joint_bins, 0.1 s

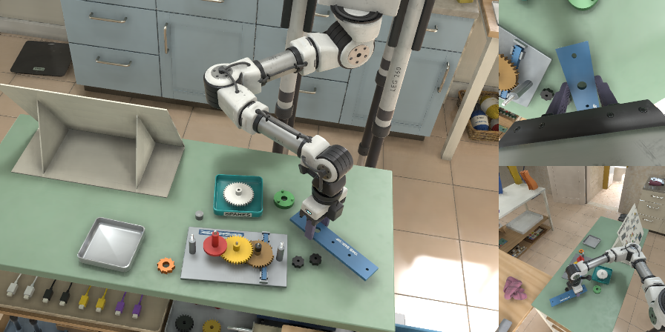R joints 57 84 -90 118 84 -94 3, 671 9 904, 0 -2 -100, -84 54 -1, 48. Torso joints 670. Base. Camera 1568 -28 2008, -69 -11 -72, -21 98 6

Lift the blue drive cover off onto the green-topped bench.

128 126 126 129 125 129 129 87 128 128 128 128
